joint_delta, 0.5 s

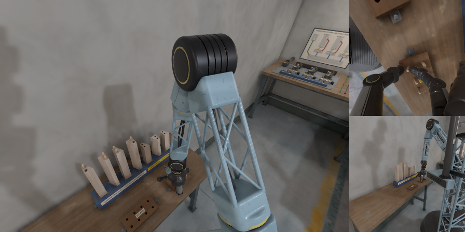R joints -15 35 3 140 -60 3 67, 460 126 40, 6 1 -100, 98 17 6, 12, tips 0 -18 175, 30 125 157, 0 18 178, -30 125 157. Torso joints 467. Base. Camera 24 192 909, 76 -10 -64, -13 -99 0

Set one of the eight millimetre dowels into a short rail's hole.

R403502433493513519528494t500505501i500500500m500499500r500501500 B500500500
